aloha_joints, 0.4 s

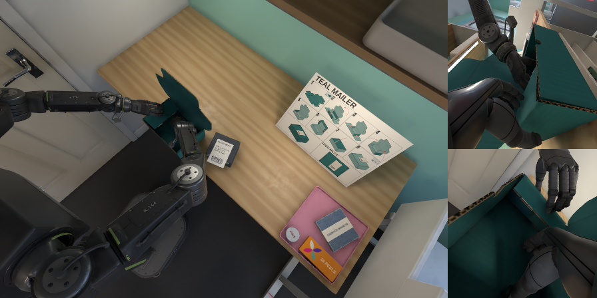R joints 67 16 -109 62 99 -20 -35, 559 -2 813, 11 -2 -99, 34 94 2, 78, tips 12 -8 104, 17 82 106, 3 84 105, -10 86 102, -23 85 87. L joints 48 45 -82 82 -28 12 48, 564 126 868, 60 -22 -77, -9 94 -33, 56, tips 13 -6 105, 18 -78 105, 3 -72 105, -10 -73 102, -23 -74 92. Torso joints 812. Base. Camera 301 -403 1736, 29 18 -94, 53 -85 1
[0.835, 0.783, -1.427, 1.426, -0.491, 0.212, 0.846, 0.70, 0.013, -0.006, 0.105, 0.018, -0.078, 0.105, 0.003, -0.072, 0.105, -0.010, -0.073, 0.102, -0.023, -0.074, 0.092, 1.174, 0.282, -1.909, 1.075, 1.732, -0.355, -0.612, 0.97, 0.012, -0.008, 0.104, 0.017, 0.082, 0.106, 0.003, 0.084, 0.105, -0.010, 0.086, 0.102, -0.023, 0.085, 0.087, 0.812, 0.000, 0.000, 0.000]

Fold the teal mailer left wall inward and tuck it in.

[0.913, 0.749, -1.513, 1.356, -0.502, 0.271, 0.894, 0.52, 0.013, -0.012, 0.105, 0.018, -0.068, 0.105, 0.003, -0.063, 0.105, -0.010, -0.064, 0.102, -0.023, -0.066, 0.092, 1.140, 0.279, -1.881, 1.044, 1.759, -0.358, -0.676, 0.95, 0.012, -0.006, 0.105, 0.017, 0.084, 0.105, 0.003, 0.085, 0.105, -0.010, 0.086, 0.102, -0.023, 0.085, 0.088, 0.811, 0.000, 0.000, 0.000]
